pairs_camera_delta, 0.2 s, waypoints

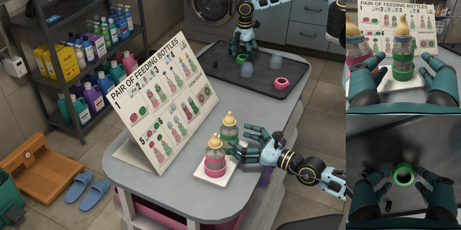R 303 -261 1514, 7 76 64, 63 47 -62, 52, tips 19 -34 131, 19 34 131, -19 35 131, -19 -34 131. L 207 75 1073, -78 -36 51, 62 -54 57, 72, tips 19 44 131, 19 -44 131, -19 -44 131, -19 44 131. Base. Camera 832, -7 -76 -64

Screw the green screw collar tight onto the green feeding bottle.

R: position x=+0 y=+11 z=+10 rotation rx=+0.1 ry=-0.1 rz=+0.1 grip=+1 thumb thumb_x=+0 thumb_y=-1 thumb_z=+0 index index_x=+0 index_y=+0 index_z=+0 middle middle_x=+0 middle_y=+0 middle_z=+0 ring ring_x=+0 ring_y=+0 ring_z=+0 | L: position x=-25 y=-11 z=+16 rotation rx=-0.4 ry=+0.2 rz=-0.1 grip=+1 thumb thumb_x=+0 thumb_y=+1 thumb_z=+0 index index_x=+0 index_y=+0 index_z=+0 middle middle_x=+0 middle_y=+0 middle_z=+0 ring ring_x=+0 ring_y=+0 ring_z=+0 | base forward=+0 left=+0 turn_left=+0.0
